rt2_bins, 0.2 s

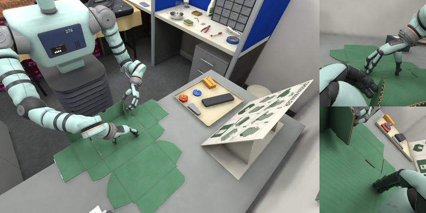R 598 -10 833, 1 2 -100, 21 98 2, 81, tips 13 -8 103, 18 89 104, 3 90 105. L 465 81 877, 0 -82 -57, -100 1 -2, 38, tips 12 -13 104, 18 -64 105, 4 -63 106. Base. Camera 969 -150 1484, -49 44 -75, 65 76 3

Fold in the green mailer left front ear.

0 128 128 128 128 128 128 35 128 128 128 128 128 128 128 128 128 128 126 127 127 125 126 136 128 130 128 128 126 128 128 132 128 128 128 128
